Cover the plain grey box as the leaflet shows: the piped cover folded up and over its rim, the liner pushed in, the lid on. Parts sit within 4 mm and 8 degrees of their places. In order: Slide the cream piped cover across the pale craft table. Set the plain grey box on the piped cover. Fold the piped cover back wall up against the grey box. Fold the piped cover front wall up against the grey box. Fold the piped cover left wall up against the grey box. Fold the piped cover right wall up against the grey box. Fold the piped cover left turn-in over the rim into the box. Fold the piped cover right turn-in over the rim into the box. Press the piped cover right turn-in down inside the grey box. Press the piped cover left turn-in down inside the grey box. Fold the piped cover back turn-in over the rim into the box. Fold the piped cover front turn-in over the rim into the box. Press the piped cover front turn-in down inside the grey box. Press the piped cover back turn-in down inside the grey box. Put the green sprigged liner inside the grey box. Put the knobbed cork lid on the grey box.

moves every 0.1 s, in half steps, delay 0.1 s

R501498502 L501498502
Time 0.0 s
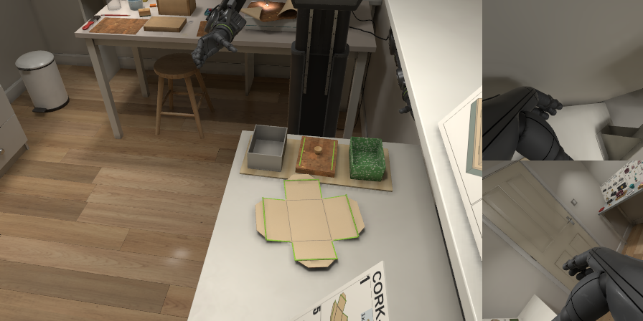C541 R481623496531506405405505469081t513490603i518589604m503590605r489590602l476588586e477651612 L613662467438498422430456556081t513510603i518411604m503411605r489410602l476412586e639660587

L501498502 B500498501
B498493505
B497486510
B495478515
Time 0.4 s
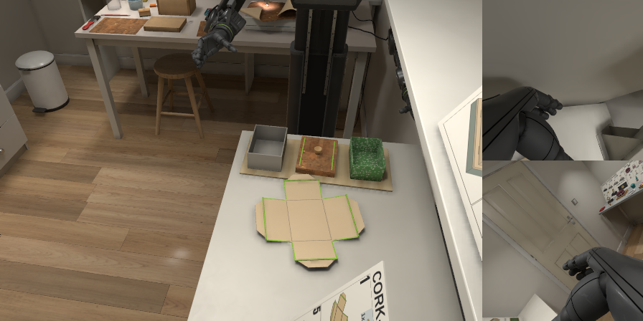C541 R481623496532507405405505469081t513490603i518589604m503590605r489590602l476588586e476651611 L613662468439499421429456556081t513510603i518411604m503411605r489410602l476412586e638660588

B494471519
B493464524
B492458528
B490452532
